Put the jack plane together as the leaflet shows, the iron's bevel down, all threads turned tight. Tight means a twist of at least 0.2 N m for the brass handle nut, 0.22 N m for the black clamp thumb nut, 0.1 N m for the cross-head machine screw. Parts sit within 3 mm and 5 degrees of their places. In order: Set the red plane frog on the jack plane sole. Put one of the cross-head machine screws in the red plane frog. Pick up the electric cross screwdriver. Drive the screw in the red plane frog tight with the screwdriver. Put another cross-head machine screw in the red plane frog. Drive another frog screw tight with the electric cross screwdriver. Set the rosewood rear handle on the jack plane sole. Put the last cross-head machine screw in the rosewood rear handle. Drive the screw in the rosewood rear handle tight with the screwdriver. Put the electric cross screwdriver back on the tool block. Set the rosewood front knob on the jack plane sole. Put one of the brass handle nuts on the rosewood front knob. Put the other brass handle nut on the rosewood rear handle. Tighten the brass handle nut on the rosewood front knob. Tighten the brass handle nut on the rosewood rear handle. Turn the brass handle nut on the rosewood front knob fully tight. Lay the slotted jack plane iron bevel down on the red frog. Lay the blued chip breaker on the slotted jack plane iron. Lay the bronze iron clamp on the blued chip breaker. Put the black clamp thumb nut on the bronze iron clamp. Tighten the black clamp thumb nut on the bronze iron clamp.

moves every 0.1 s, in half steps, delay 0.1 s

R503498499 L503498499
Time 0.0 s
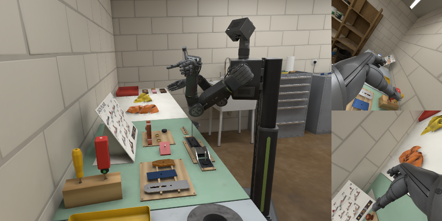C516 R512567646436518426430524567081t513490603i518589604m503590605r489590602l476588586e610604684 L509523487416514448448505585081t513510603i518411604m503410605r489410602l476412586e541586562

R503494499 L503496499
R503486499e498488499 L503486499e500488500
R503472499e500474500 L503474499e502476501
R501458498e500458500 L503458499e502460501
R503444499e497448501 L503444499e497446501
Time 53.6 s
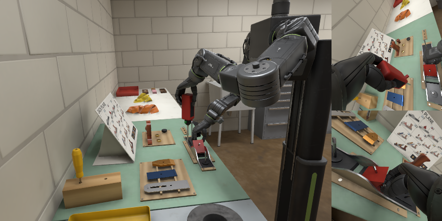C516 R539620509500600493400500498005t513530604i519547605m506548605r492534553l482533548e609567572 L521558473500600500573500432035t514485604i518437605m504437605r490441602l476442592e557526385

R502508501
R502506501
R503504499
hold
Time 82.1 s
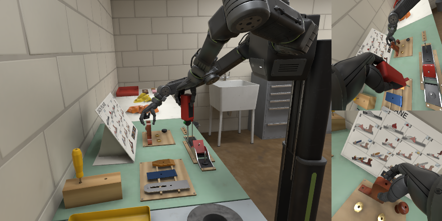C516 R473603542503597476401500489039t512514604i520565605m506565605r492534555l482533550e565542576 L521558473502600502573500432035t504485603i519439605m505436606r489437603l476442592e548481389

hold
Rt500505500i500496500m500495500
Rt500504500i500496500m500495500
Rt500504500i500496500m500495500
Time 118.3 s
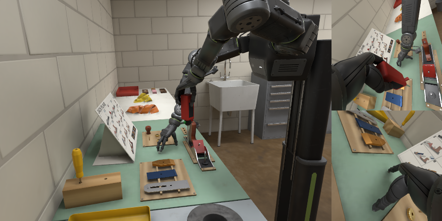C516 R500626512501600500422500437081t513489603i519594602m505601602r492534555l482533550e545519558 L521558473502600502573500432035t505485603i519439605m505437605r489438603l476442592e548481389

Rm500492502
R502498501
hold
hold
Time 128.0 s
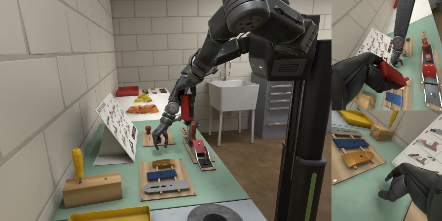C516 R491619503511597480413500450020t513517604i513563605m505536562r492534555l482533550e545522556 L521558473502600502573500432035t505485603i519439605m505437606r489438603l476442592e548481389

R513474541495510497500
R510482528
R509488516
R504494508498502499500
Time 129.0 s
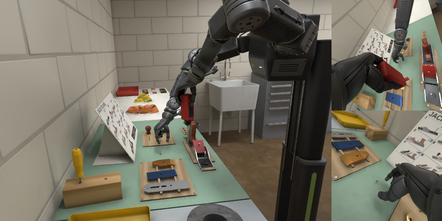C516 R493616509512596476411500455021t513516604i513563605m505536562r492534555l482533550e545518562 L521558473502600502573500432035t505485603i519439605m505437606r489438603l476442592e548481389

R496506495
R487516486503494502500i500495500
R481524482505490503500t500504500i500495500
R476532479507488505500t500503500i500495500
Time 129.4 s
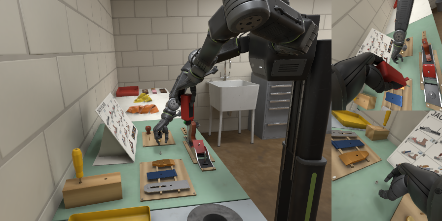C516 R491618507512597478412500452013t513521604i513557605m505536562r492534555l482533550e546522560 L521558473502600502573500432035t505485603i519439605m505437606r489438603l476442592e548481389

R478534480507488505500t500503500i500495500e524574465
R486534481t500504500i500495500
R496530488503496502500i500495500
R503524492t500504500i500495500
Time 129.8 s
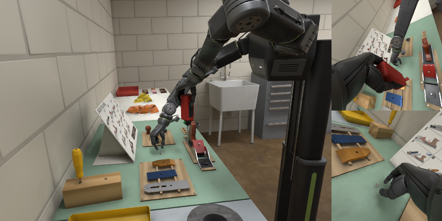C516 R487624504512598482415500447006t513525604i513551606m505536562r492534555l482533550e549532555 L521558473502600502573500432035t505485603i519439605m505437606r489438603l476442592e548481389

R506516495t500504500i501495500
R504508498501500503500t500504500
Rt500504500i500498500
R503498499t500501500i500498499
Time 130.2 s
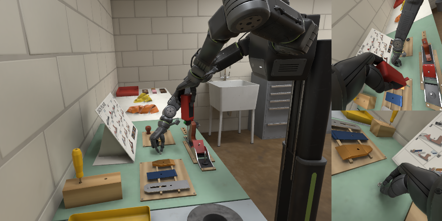C516 R488626503511598482415500447000t513529604i514547606m505536562r492534555l482533550e550535553 L521558473502600502573500432035t505485603i519439605m505437606r489438603l476442592e548481389

Rt500502500i500497499m500500499r500500499l500500499
Ri500501500m500500501r499500500l500501500
Rt500502499i500498499m500500499r500500499l500500499
Rt500502499m500500499r500500499l500500499
Rt500501500i500501500m500500501r500500501l500500501
Rm500500501r500500501l500500501
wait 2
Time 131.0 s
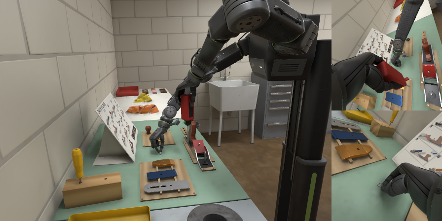C516 R488626503511598482415500447000t513532604i514546605m505536562r492534556l482533550e550534553 L521558473502600502573500432035t505485603i519439605m505437606r489438603l476442592e548481389

hold
R506496502
hold
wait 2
R506498499
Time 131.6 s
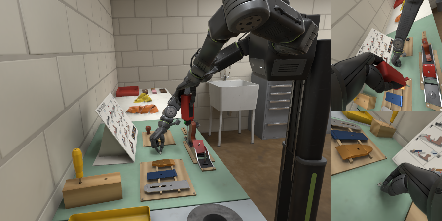C516 R488626503511598482415500447000t513532604i514546605m505536562r492534556l482533550e550534553 L521558473502600502573500432035t505485603i519439605m505437606r489438603l476442592e548481389

R506498495
R507498493
R508496491
R510496492
R510494492
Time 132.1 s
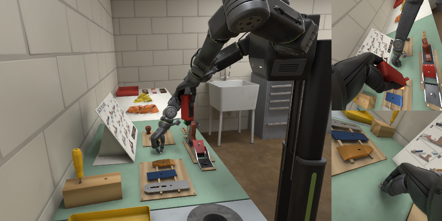C516 R488626502511598482415500447000t513532604i514546605m505536562r492534556l482533550e550533553 L521558473502600502573500432035t505485603i519439605m505437606r489438603l476442592e548481389

R510494492499500497500
R508494491
R510494492t500502500i500499500m500500499r500500499
R510494490m500500498r500500498l501500499
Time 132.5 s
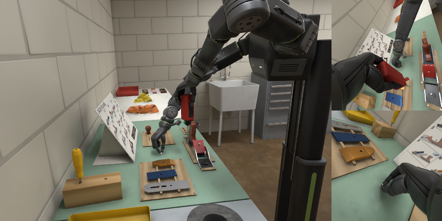C516 R489626501512598482415501447000t513532604i514546605m505536562r492534556l482533550e549532552 L521558473502600502573500432035t505485603i519439605m505437606r489438603l476442592e548481389

R510496490l501500498
R512498489t500502499i500498499m500500498r500500498
R512500489i500499500
R512500489t500498501i500501501m500500502r500500502l500500501
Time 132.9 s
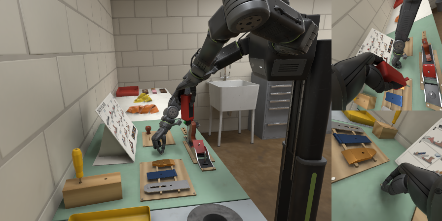C516 R490625499512598482415501447000t513534604i514545605m505537560r492534553l482533548e548531551 L521558473502600502573500432035t505485603i519439605m505437606r489438603l476442592e548481389

R511500488t499497501m500500502r500500502
R508500491i500501500m500500502
R506498495r500500501l500500501
hold
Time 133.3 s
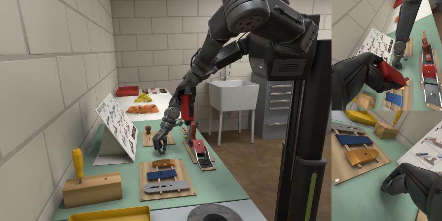C516 R492626497512598482415501447000t513532605i514546605m505536562r492534555l482533549e548531550 L521558473502600502573500432035t505485603i519439605m505437606r489438603l476442592e548481389

hold
hold
Lt508457481m500515495r501507499
hold
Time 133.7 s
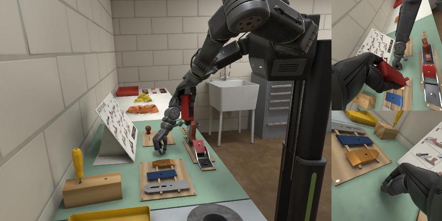C516 R492626497512598482415501447000t512532605i514547605m505536562r492534556l482533550e548531550 L521558473502600502573500432035t505485603i519439605m505437606r489438603l476442592e548481389

hold
R504494501501500503500
R507488500t500497500i499503500
R507478505499502502500t500492500i499509500
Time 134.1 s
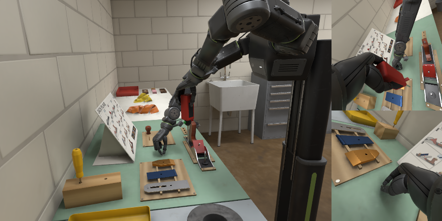C516 R492626497511598482415500447000t512531605i514547605m505536562r492534556l482533550e547530550 L521558473502600502573500432035t504485603i519439605m506436606r490437603l476442592e548481389

R509468511497504501500t500487500i499514500
R509458526494508498500t500487500i499513500
R511454534492512497500
R511460534493512495500i500504500
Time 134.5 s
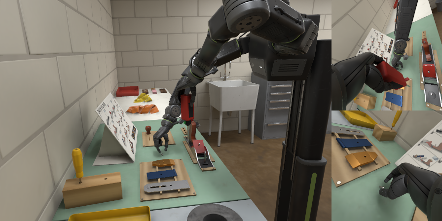C516 R492621499511597480414499449017t512519605i513560605m505537562r492534556l482533550e545522553 L521558473502600502573500432035t504485603i519439605m506436606r490437603l476442592e548481389

R509468526495510497500
R508480517
hold
hold
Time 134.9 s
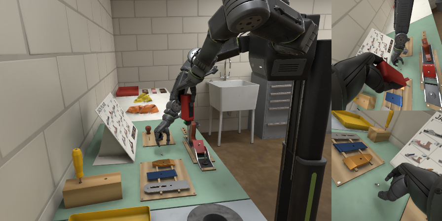C516 R493617503511597477411499454021t512516605i513563605m505537562r492534556l482533550e543516556 L521558473502600502573500432035t504485603i519439605m506436606r490437603l476442592e548481389

hold
Lt510457482r501508498
hold
hold
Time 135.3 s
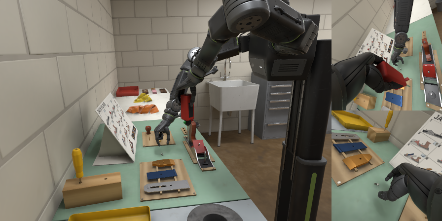C516 R493616503511597477411500454021t512516605i513563605m505537562r492534556l482533550e543516556 L521558473502600502573500432035t505485603i519439605m506436606r490438603l476442592e548481389

L502498504
R501498506 L500498507497500501500 B499502500
R498498511 L496498512 B497504500
R494498515 L496496517 B495507500
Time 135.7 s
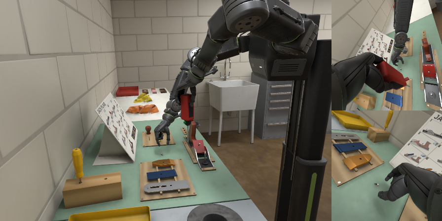C516 R493616503511597477411500454021t512516605i513563605m505537562r492534556l482533550e544517556 L520559473503600501573499432035t505485604i519439605m506437606r490438603l476442592e547480390

R494498520 L494496520 B494509500
R492498526 L492496526 B494511500
R488498531 L487498530 B493512500
R486498534 L486498534 B492513500
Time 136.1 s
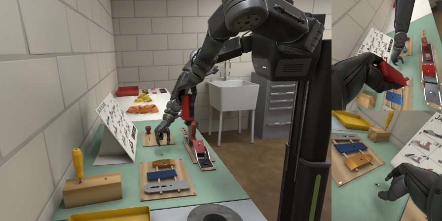C516 R494616502511597477411500454021t512516605i513563605m505537562r492534556l482533550e548520555 L521558472502600501573499432035t505485604i519439605m506437606r490438603l476442592e546480389

R484498537 L484498537t510457481r501507499 B491513500
R487496537 L486496539502500501500 B491513500
R486496539 L487496537 B492513500
R487498537 L488496535 B492513500
